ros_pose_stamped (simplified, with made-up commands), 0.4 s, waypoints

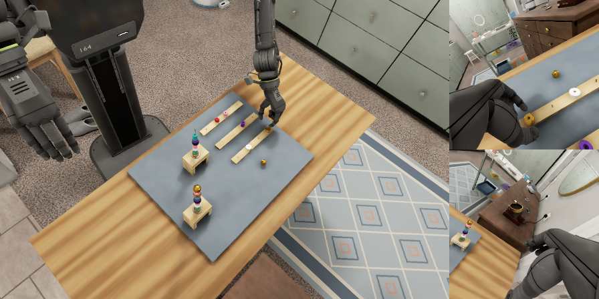R 499 -217 447, 0 0 -100, 100 0 0, 81, tips 13 -10 103, 18 89 104, 3 90 105, -11 90 102, -24 88 86. L 524 327 61, 4 -31 -95, -99 -15 0, 17, tips 13 -19 104, 13 -60 105, 5 -36 62, -8 -33 55, -18 -33 50. Base. Camera 873 -192 892, -36 35 -87, 61 79 7
right_pose: {position: {x: 0.4987, y: -0.2172, z: 0.4474}, orientation: {x: -0.707, y: -0.707, z: 0.001, w: 0.001}}
right_gripper: {position: 0.0806}
right_thumb: {thumb_x: 0.0125, thumb_y: -0.0104, thumb_z: 0.1033}
right_index: {index_x: 0.0177, index_y: 0.0890, index_z: 0.1043}
right_middle: {middle_x: 0.0033, middle_y: 0.0896, middle_z: 0.1053}
right_ring: {ring_x: -0.0105, ring_y: 0.0899, ring_z: 0.1022}
right_little: {little_x: -0.0237, little_y: 0.0878, little_z: 0.0858}
left_pose: {position: {x: 0.5238, y: 0.3269, z: 0.0614}, orientation: {x: 0.748, y: -0.645, z: 0.118, w: 0.103}}
left_gripper: {position: 0.0172}
left_thumb: {thumb_x: 0.0129, thumb_y: -0.0186, thumb_z: 0.1040}
left_index: {index_x: 0.0129, index_y: -0.0605, index_z: 0.1052}
left_middle: {middle_x: 0.0051, middle_y: -0.0363, middle_z: 0.0623}
left_ring: {ring_x: -0.0083, ring_y: -0.0335, ring_z: 0.0554}
left_little: {little_x: -0.0181, little_y: -0.0331, little_z: 0.0499}
base: {forward: 0.0000, left: 0.0000, turn_left: 0.000}

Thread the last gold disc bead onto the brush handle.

right_pose: {position: {x: 0.4988, y: -0.2171, z: 0.4474}, orientation: {x: -0.707, y: -0.707, z: 0.001, w: 0.000}}
left_pose: {position: {x: 0.5426, y: 0.3331, z: 0.0322}, orientation: {x: 0.748, y: -0.645, z: 0.118, w: 0.103}}
left_gripper: {position: 0.0173}
left_thumb: {thumb_x: 0.0130, thumb_y: -0.0183, thumb_z: 0.1040}
left_index: {index_x: 0.0128, index_y: -0.0605, index_z: 0.1052}
left_ring: {ring_x: -0.0085, ring_y: -0.0335, ring_z: 0.0549}
left_little: {little_x: -0.0180, little_y: -0.0331, little_z: 0.0499}
